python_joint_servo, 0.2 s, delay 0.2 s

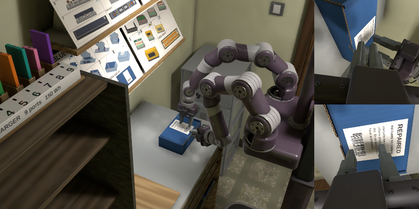R joints -23 48 25 77 -2 28 -65, 481 -17 106, 3 0 -100, 100 -2 3, 42. L joints -12 37 62 106 -12 -87 84, 402 70 133, 80 -39 -46, 42 -20 89, 10. Torso joints 806. Base. Camera -89 1360 1347, 38 -70 -60, -88 -47 -1
right.servo_j([-0.394, 0.842, 0.432, 1.349, -0.029, 0.483, -1.130])
right.gripper.move(0.042)
left.servo_j([-0.204, 0.652, 1.075, 1.853, -0.217, -1.520, 1.465])
left.gripper.move(0.010)
torso.move(0.806)
base.move(0.000, 0.000, 0.000)

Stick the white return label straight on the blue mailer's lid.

right.servo_j([-0.279, 0.637, 0.468, 1.527, -0.020, 0.475, -1.254])
right.gripper.move(0.080)
left.servo_j([-0.202, 0.652, 1.074, 1.853, -0.220, -1.517, 1.466])
left.gripper.move(0.050)
